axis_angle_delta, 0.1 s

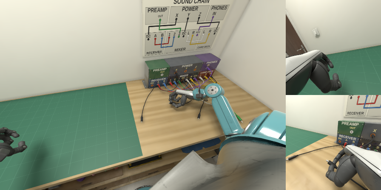R 392 -401 32, 10 61 -79, 99 -16 0, 0, tips 22 36 105, 19 57 107, 7 44 62. L 525 242 119, 38 -28 -88, -90 -32 -29, 12, tips 17 -28 107, 17 -66 108, 6 -44 74. Base. Head -33 45. Camera 150 -44 510, 59 -39 -71, -55 -84 0

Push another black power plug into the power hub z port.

right position: 0.2 -1.6 1.6; rotation: -0.14 0.09 -0.99 3.0; thumb: 0.1 1.2 -0.6; index: 0.2 -1.2 -0.7; middle: 0.0 0.0 0.0
left position: 0.0 0.0 0.0; gripper: 1.2; thumb: -0.1 0.0 0.0; index: 0.0 0.0 0.0; middle: 0.0 0.0 0.0
base: 0.0 0.0 0.0
head: -0.1 0.0
